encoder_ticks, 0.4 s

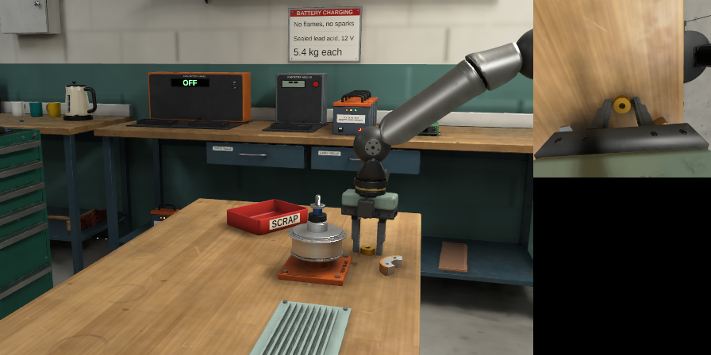R joints 34 24 34 108 -16 53 -75, 511 -53 13, 0 0 -100, -99 13 0, 40. Torso joints 395. Camera 418 1104 406, 26 -94 -21, -96 -27 0
2439,2316,2438,3275,1866,2655,1193,40,395

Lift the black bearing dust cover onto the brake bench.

2440,2310,2440,3269,1871,2666,1190,41,395
